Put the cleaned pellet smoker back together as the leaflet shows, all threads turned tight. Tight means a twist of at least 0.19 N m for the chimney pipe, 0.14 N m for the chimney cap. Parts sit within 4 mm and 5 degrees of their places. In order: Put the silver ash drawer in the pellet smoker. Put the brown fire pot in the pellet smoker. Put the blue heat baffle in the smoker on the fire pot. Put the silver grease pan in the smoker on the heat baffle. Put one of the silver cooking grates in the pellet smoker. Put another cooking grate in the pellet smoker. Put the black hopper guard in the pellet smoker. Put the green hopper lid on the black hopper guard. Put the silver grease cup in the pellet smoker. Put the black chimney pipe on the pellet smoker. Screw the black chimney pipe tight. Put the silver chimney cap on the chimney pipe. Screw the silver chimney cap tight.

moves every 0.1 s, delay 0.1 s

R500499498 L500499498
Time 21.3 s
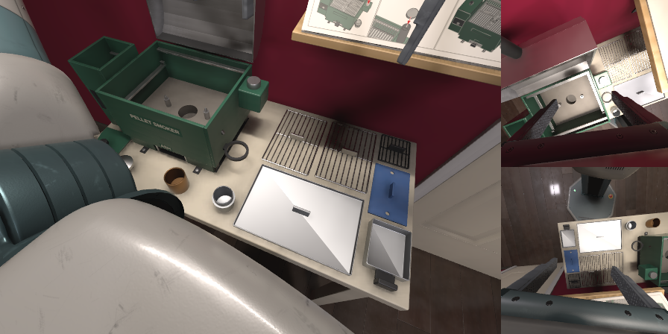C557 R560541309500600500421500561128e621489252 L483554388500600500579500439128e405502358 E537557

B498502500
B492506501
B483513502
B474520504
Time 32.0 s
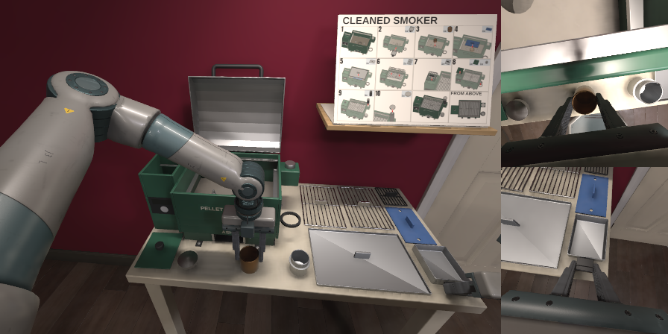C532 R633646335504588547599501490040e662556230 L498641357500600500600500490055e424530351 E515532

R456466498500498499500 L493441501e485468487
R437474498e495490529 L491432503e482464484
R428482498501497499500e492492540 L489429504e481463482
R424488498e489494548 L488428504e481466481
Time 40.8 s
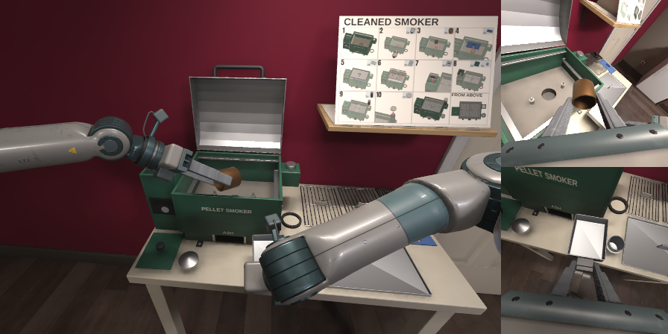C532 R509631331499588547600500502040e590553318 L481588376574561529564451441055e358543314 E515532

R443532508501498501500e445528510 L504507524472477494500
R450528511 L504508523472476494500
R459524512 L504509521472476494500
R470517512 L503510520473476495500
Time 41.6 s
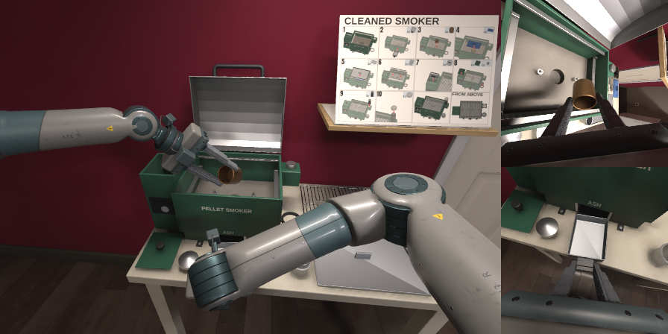C532 R482645337498588547600500504040e564565323 L484594390567570524568429518055e369538325 E515532

L503513513474474496500
L502514513475473496500
L502514512475473496500
L502514511476473497500e520493514
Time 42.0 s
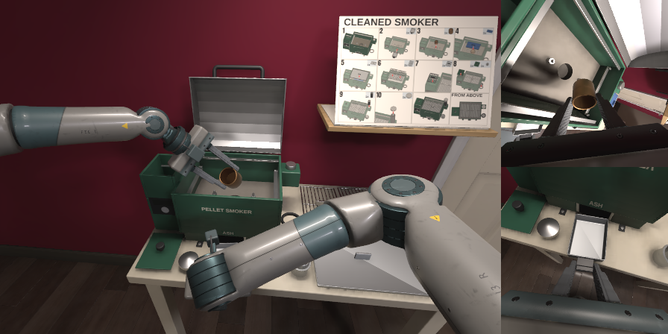C532 R482646337498588547600501504040e563566323 L484599395563574522555437556055e374536330 E515532

L502514511476472497500e521492514
L502514510476472498500
L502514510476472498500
L502514510477471498500
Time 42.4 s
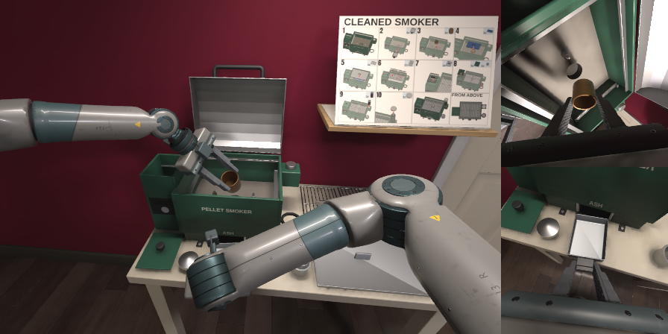C532 R482646337498588547600501504040e563565323 L485604399559578519532456584055e380533333 E515532

L502515510478471498500
L502515510478471498500
L502515510479472499500e523496513
L502515509481474499500e523497513
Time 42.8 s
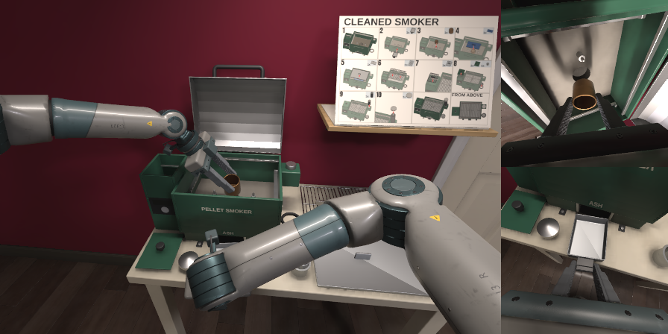C532 R482646337498588547600501504040e563565323 L485609403555582517502479598055e386532337 E515532

L502514509484478499500e521499512
L502513509490485500500
L502512508
L502508506498497500500
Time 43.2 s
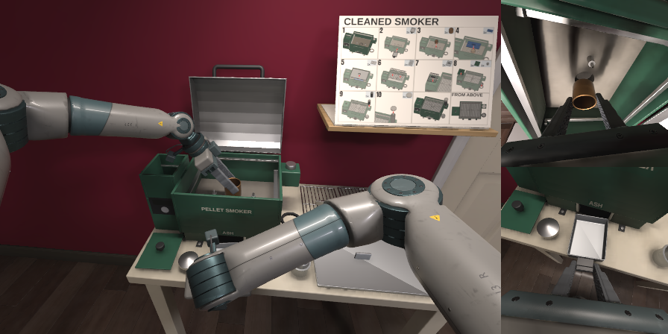C532 R482646337498588547600501504040e563565323 L486614406552584514477498597055e392530340 E515532

hold
hold
hold
hold
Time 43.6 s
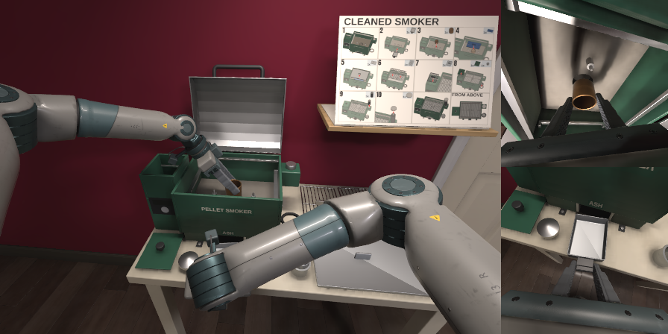C532 R482646337498588547600501504040e563565323 L486617408551585514474500597055e394532341 E515532

hold
R501499499
R502499499
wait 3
R501497504
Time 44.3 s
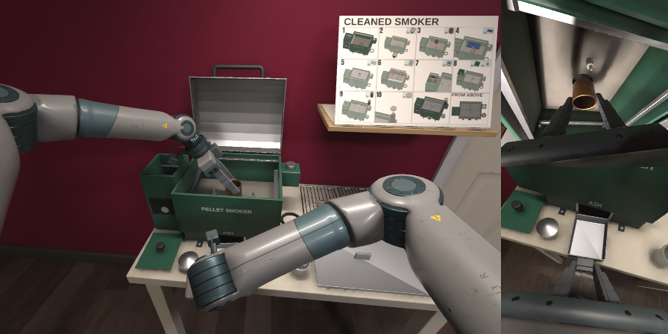C532 R482646337498588547600501504040e564565323 L486617408551585514474500597055e394532341 E515532

R500497510501500499500
R501496515
R501497517
R503498513
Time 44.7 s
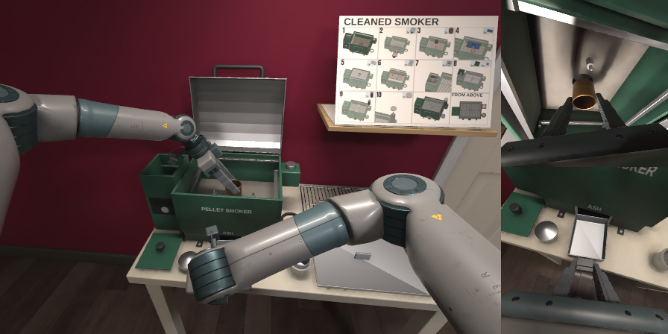C532 R482645340498588547600500504040e564565323 L486617408551585514474500597055e394532341 E515532

R504498509
R504499504501501501500
R502498502501503500500
R498499501500506500500
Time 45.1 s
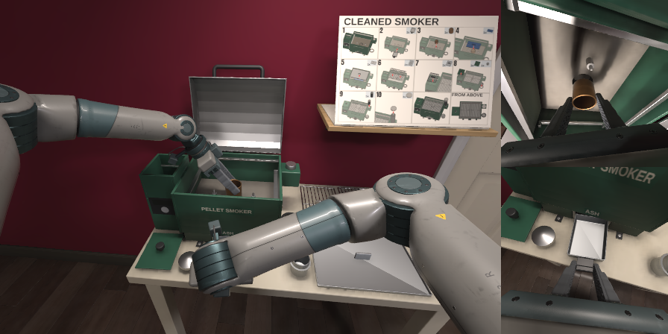C532 R483645344498588547600500504040e565565323 L486617408551585514474500597055e394532341 E515532

R494499502500509500500
R492499504501511500500
R491499506501511500500
R493499508
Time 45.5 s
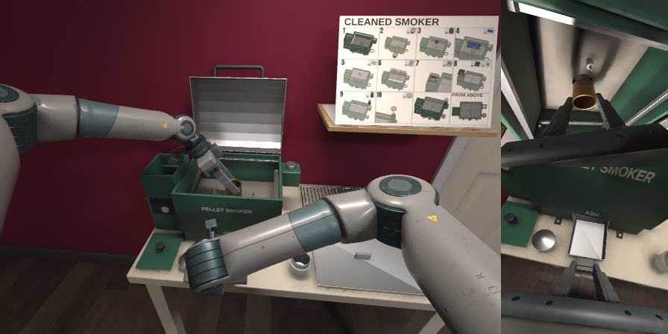C532 R481645345501588547600500498040e562566323 L486617408551585514474500597055e394532341 E515532

R496498509500505500500
R498498507
hold
hold
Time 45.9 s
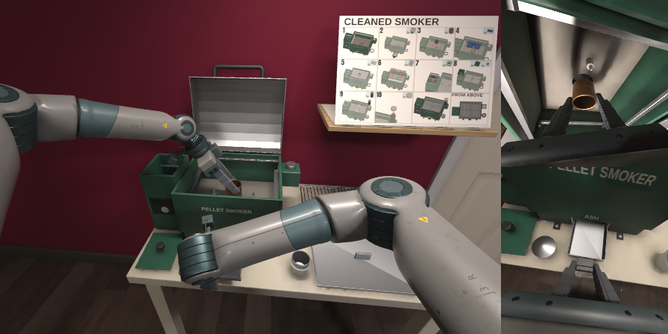C532 R479645347504588547600500491040e559566323 L486617408551585514474500597055e394532341 E515532

hold
hold
R501499511
R502499524e501497500
R504498536e503496500
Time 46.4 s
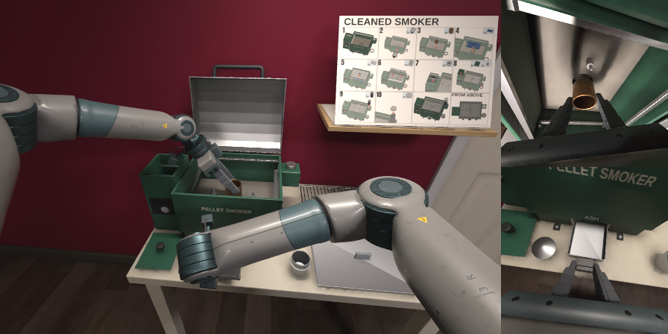C532 R479645348504588547600500490040e558567323 L486617408551585514474500597055e394532341 E515532

R505498542e503497500
R505500543e502500500
R505501542e500502500
R504501537e499502500
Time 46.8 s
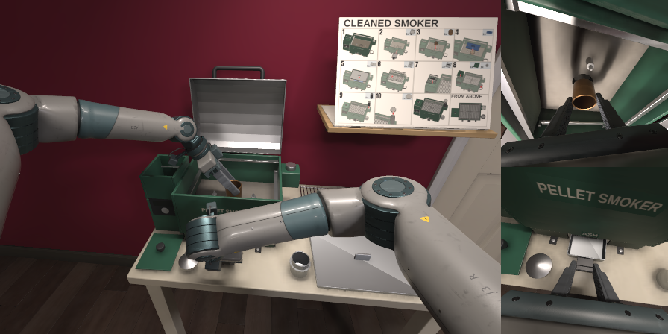C532 R480646361505588546600500490040e559566323 L486618408551585514474500597055e394532342 E515532

R504499530e498502500
R502499522e498502500
R502500515e498501500
R501500509e497502500
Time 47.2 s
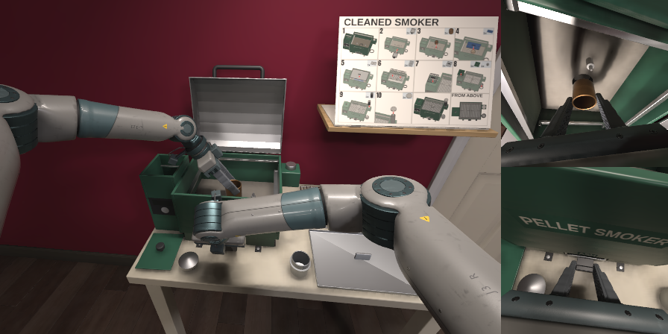C532 R481647370505588546600500490040e559566323 L486617408551585514474500597055e394532341 E515532

hold
hold
hold
hold
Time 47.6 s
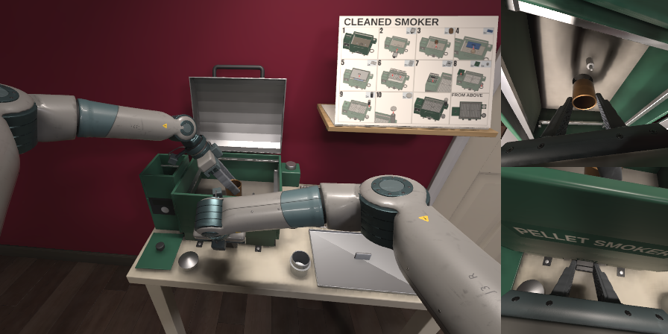C532 R482647374504588547600500490040e559566323 L486617408551585514474500597055e394532341 E515532

L500504499
L500508498
L500512498
L501511498
L501508499
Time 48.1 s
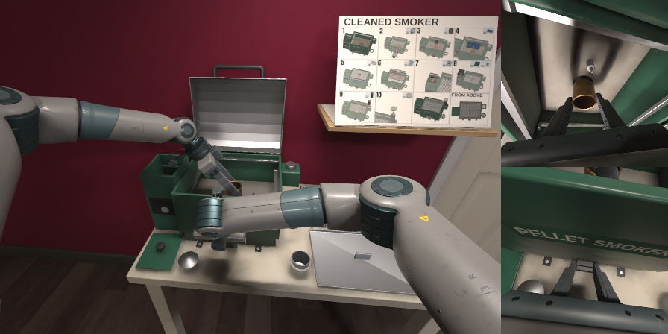C532 R482647374504588547600500490040e559566323 L486619408551585514474500597055e394533342 E515532

hold
hold
hold
hold
L500507498
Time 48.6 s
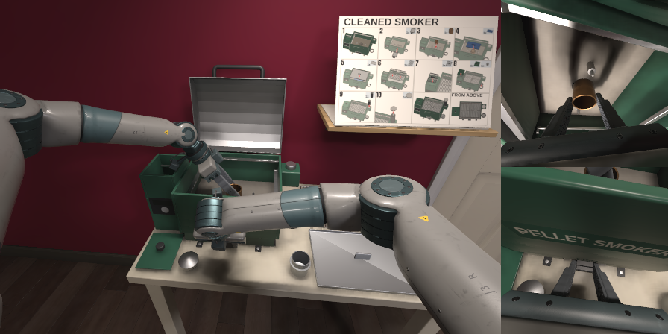C532 R482647374504588547600500490040e559566323 L486622408551585514474500597055e395534342 E515532

L500516498
L500521498
R501499500500500500514 L501519499500500500515
L501511499
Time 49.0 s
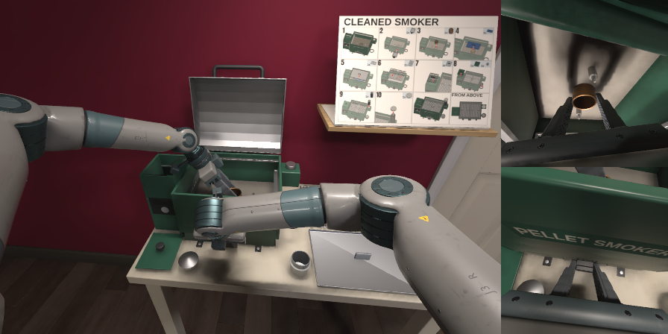C532 R482647374504588547600500490040e559566323 L486627408551585514474500597055e395537343 E515532

hold
L500502499
R500497497 L499498499
R500488493 L494489497
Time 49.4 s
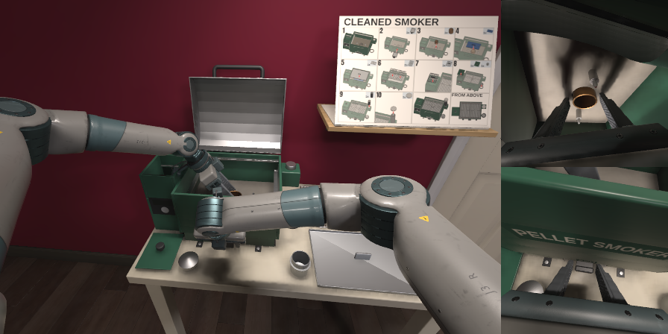C532 R482647374504588547600500490054e559566323 L486629408551585514474500597070e395538343 E515532

R501477487 L488478495
R506466481 L482468493
R514459477 L479463492
R530458478 L477459491e476493484
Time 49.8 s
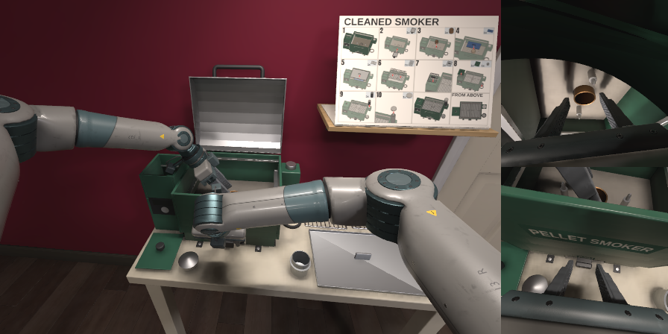C532 R482640370504588547600500491054e560563323 L482623407551585514474500597070e392536341 E515532

R544459481 L476455489
R553461484 L473451483
R555462485e554470490 L472446477
R550464486e547473489 L471448467
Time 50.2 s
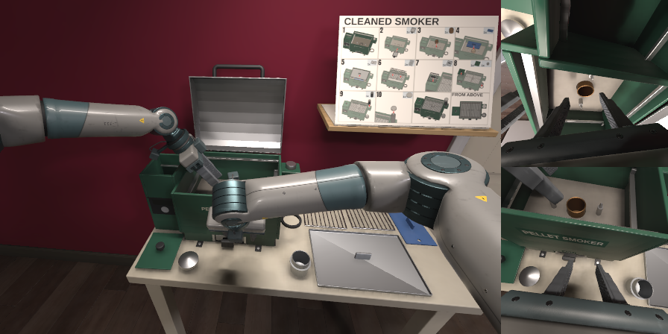C532 R495627364504588547600500491054e573554322 L474609403551585514474500597070e383532335 E515532

R543469489 L470452459
R533476491 L469462450
R525483494 L468473445
R515490496 L465485442e455520457
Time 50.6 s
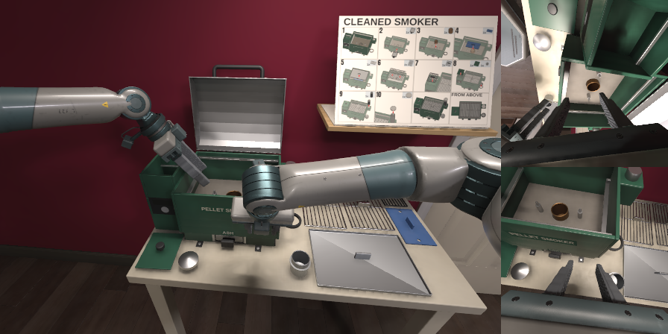C532 R508618361504588547600501491054e587546319 L464594391551585514474499596070e370528324 E515532

L461494442e455529455
L456503445e456535452
L453512450e459538450
L452522456e464539450
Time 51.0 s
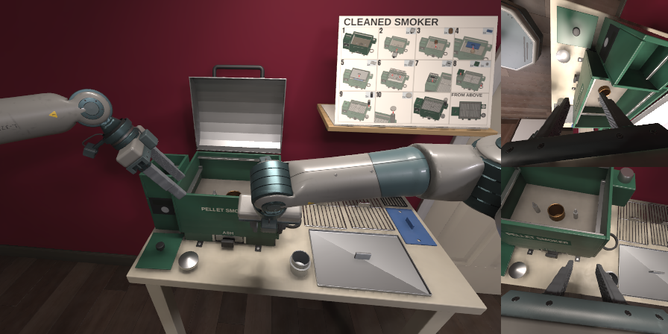C532 R511616361504588547600500491054e591545317 L451592374551585515474499596070e355535309 E515532

L452531461
L455539466
L458543470
L463542474
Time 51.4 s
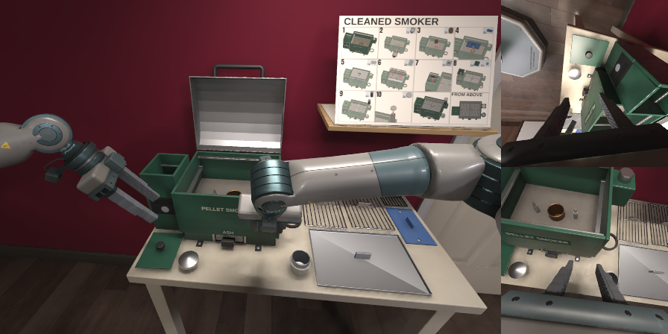C532 R511616361504588547600500490054e591544317 L436602362552584514474500597070e344548293 E515532

R501499498 L469537478
L476527483
L483519487
R501499499 L490511492
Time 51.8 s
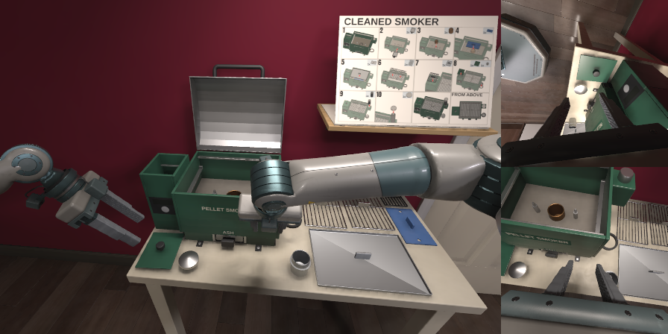C532 R511616361504588547600500490054e591544318 L426613356552584514474500597070e339560281 E515532

hold
hold
L500499499
hold
hold
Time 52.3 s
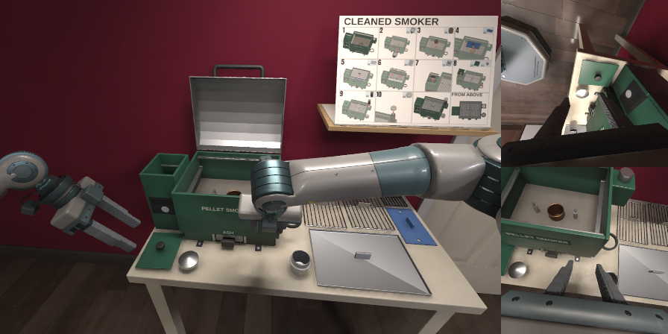C532 R511616361504588547600500490054e591544317 L424616355551585514474500597070e338562278 E515532

B500500503
B501501513
B501501528
B502502544
B502503556
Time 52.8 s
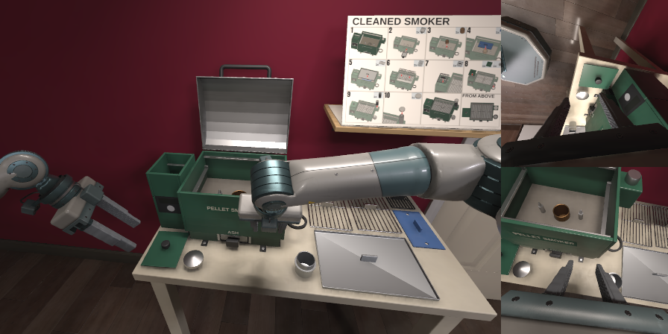C532 R511616361504588547600500490054e591544317 L424616355551585514474500597070e338562278 E515532

B503504565
B503503571
B503503575
B503504576
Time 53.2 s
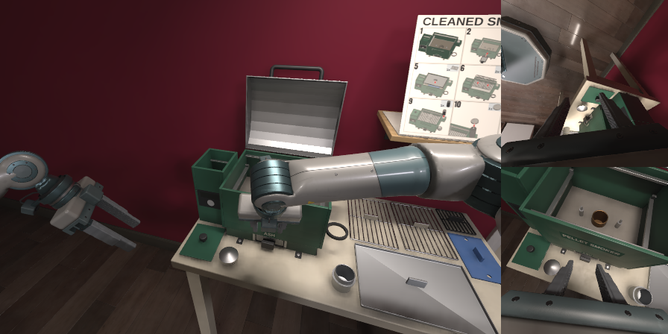C532 R511616361504588547600500491054e588544320 L424616355551585514474500597070e337562273 E515532

B503504572
B503503565
B502502555
B502502542
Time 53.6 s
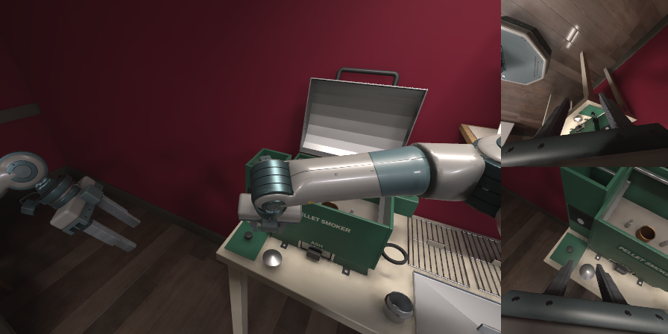C532 R511616361505588547600500490054e592544317 L424616355552585514474500597070e339562277 E515532

B501501528
B501501513
hold
hold
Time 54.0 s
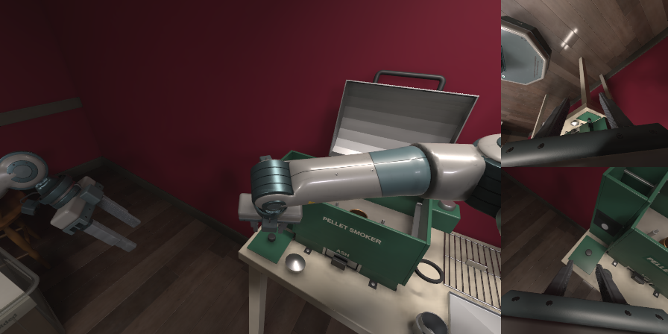C532 R511616361505588547600500490054e592544317 L424616355552585514474500597070e339562278 E515532

hold
hold
R514500493500501500481 L510498508496494499500
R529502486 L522497519491487499500
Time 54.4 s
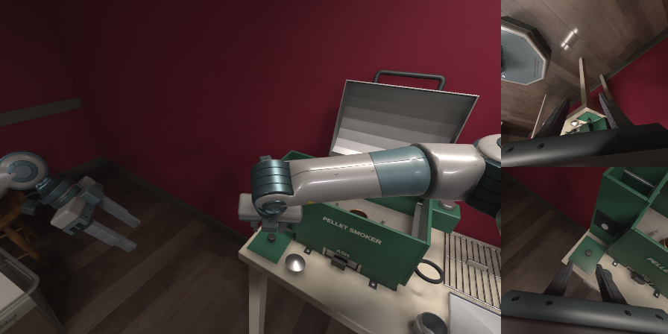C532 R511616361504588547600500490054e591544317 L424616355551585514474500597070e338562278 E515532

R548504479499503501500 L534496529486479498500
R560506474499504501500e553504477 L540495534482474498500
R567506470498505501500e559503471 L540495535481471497500
R568506468498505501500e561502466 L538495534480469497500e529470554
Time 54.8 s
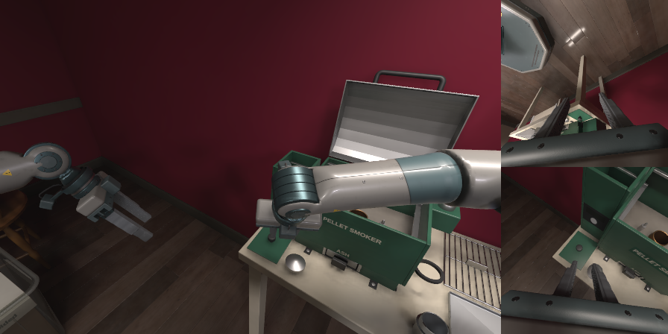C532 R523617356505589546599501488035e603545313 L433615362550585512457513589070e343553290 E515532

R569506468498505501500e561502461 L536495532480469497500
R569507468498505500500 L535495530480468497500
R570507468498506500500 L534495529480468498500
R570507468497506500500 L533496529480468498500e532485541
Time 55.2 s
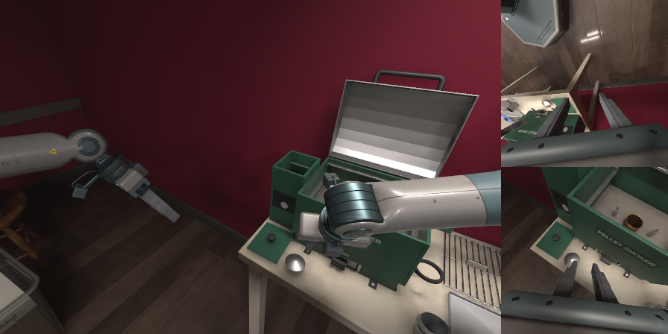C532 R544619346506589545598502483035e622546301 L444614373549586509431532565070e352544306 E515532

R570507469497507501500 L532496528480468499500e533489540
R570507469497507501500 L531496527481468498500e533490537
R570506470498507501500 L531496527481468499500e534488535
R570506470498507500500 L531496526481468499500e537485534
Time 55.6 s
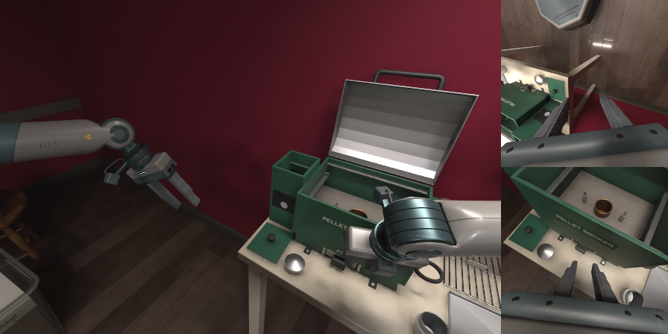C532 R563621337508590542597502477035e640548283 L453613381548587507416543534070e362539319 E515532

R571507471498507500500 L531496526481468499500e539484533
R571507472498506500500 L530496526481468500500
R572506474498506500500e532506425 L530495527481468500500
R572506474498506500500e528506423 L530496527481467500500
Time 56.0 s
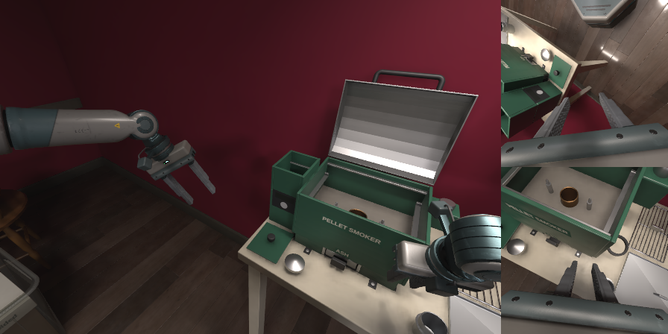C532 R588624327511591539595502469035e654550261 L464612391547588504412547488070e373534329 E515532

R572506476498507500500e523504425 L530496527481467500500
R572507476498507501500 L530497527482467501500
R572506478499507500500 L531496528482467501500
R572506478499506500500 L532496529482468501500
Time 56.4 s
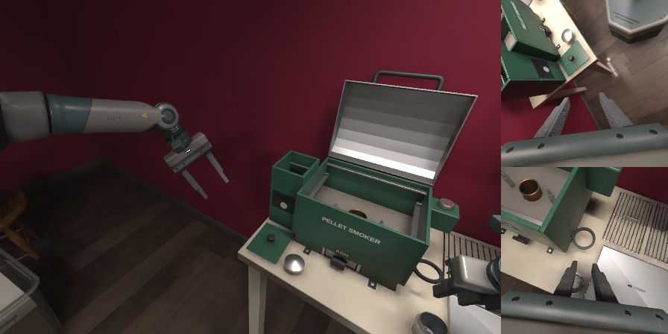C532 R610626319513592536593502462035e662552236 L473611400545589501424540449070e386530337 E515532

R573506479499506500500 L533495530482468501500
R573506479499506500500 L534495531482467501500
R573506480499506500500 L536495532482467502500
R572506479499506500500 L537496533483468502500
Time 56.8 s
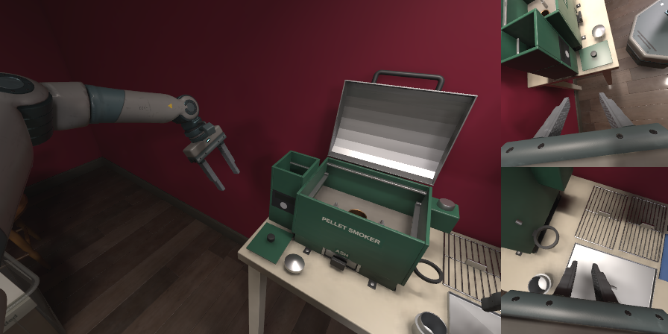C532 R633629313514593534590502456035e663555215 L483610409544590499447525419070e402529345 E515532

R572506479499505499500 L536495533484471502500e563516521
R572505479499505499500 L534496531487474502500e559520518
R572505480499505499500 L528496526490480501500e552520514
R572505480499505500500 L521497519493485501500
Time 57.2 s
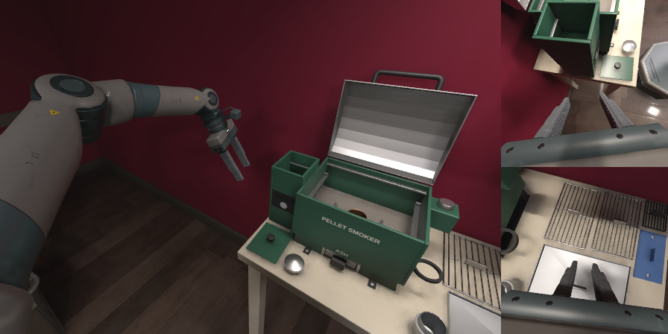C532 R656631306516593532587502451035e662557202 L495609420542591496477507403070e421532351 E515532

R572505479499505500500 L512498511496491500500
R572505479499505499500
R571505479499505499500
R569505480500504499500
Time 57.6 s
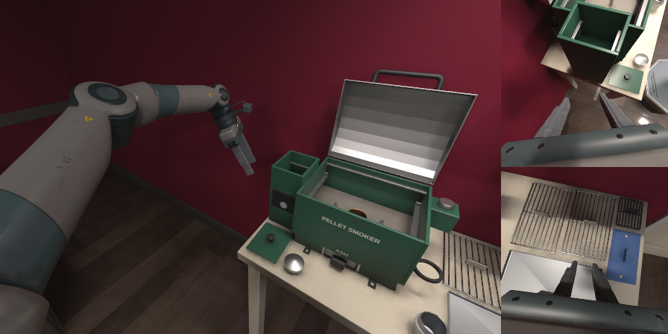C532 R679633300517594530585501447035e661557195 L501608425542591496490500401070e431535353 E515532

R564504482500503499500
R556504483500503499500
R543502487
R531501491
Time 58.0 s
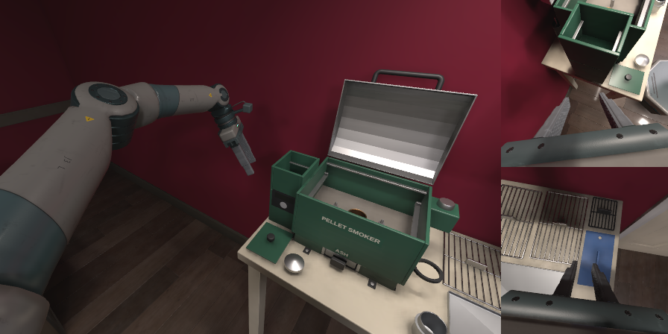C532 R700635294518594529583501444035e661558194 L501608425542591496490500400070e431535354 E515532

R517500495500501499500
R508499497
hold
R500498499 L499499499
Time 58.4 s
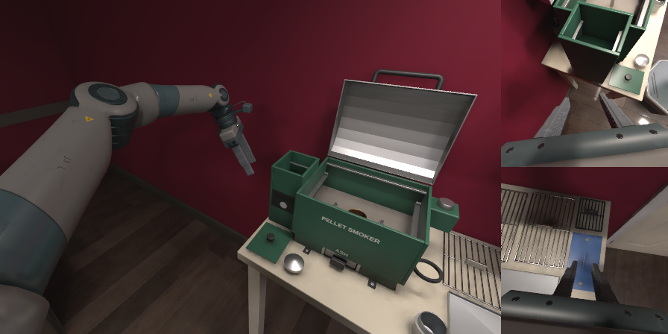C532 R708636291519594528582501442035e661558195 L501608425542591496490500400070e431535354 E515532

hold
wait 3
R497498500 L497500499
hold
hold
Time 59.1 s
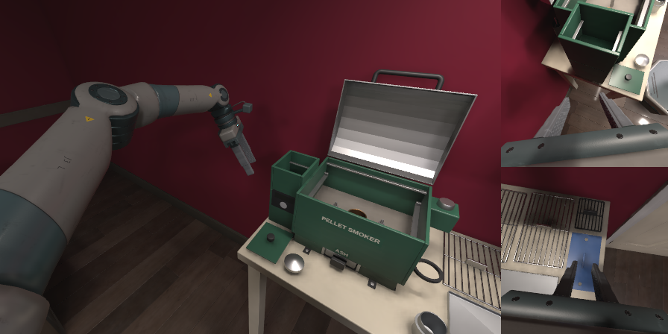C532 R708636291520594528582500442035e661558195 L501608425542591496490500400070e431535354 E515532

hold
R499498500 L498499499
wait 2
E494501
E473502
E441504
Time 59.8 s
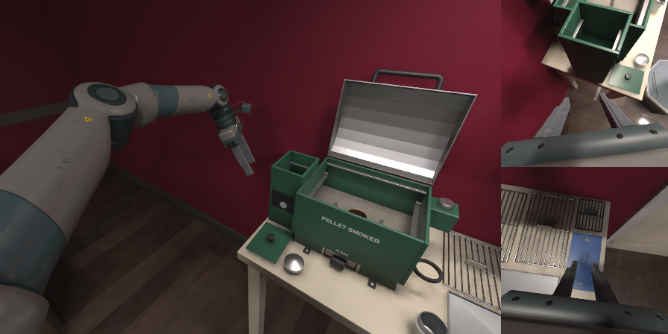C532 R708636292519594528582500443035e661558196 L499608425542591496491500400070e430535353 E515532

E410505
E393506
E397506
E423505
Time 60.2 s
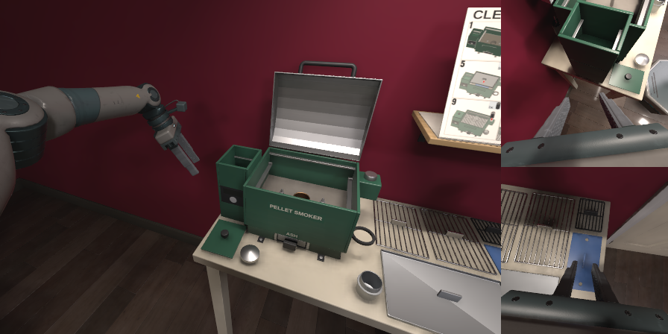C533 R679635352510594533595500470035e664557246 L441608417541591509521500402070e396534328 E497533

hold
hold
hold
hold
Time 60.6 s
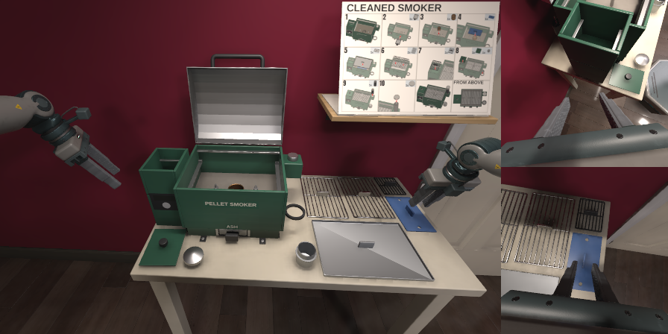C534 R641635395501594534600500495035e653557289 L394608396538591519545500411070e374534298 E482534

hold
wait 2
R498512504
R497526509500501499500
R497535512
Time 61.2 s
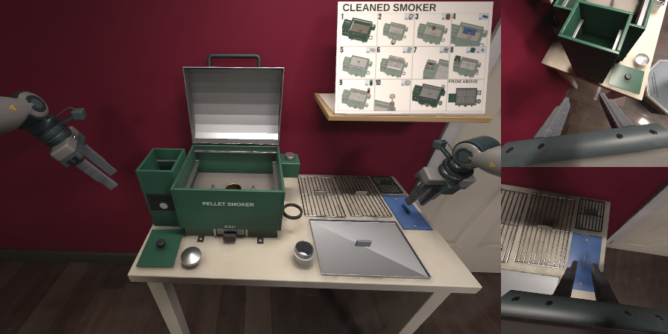C534 R640635397501594534600500496035e653557290 L393608395538591520546500411070e373534297 E482534

R499534512
R500523508
R500512503
hold
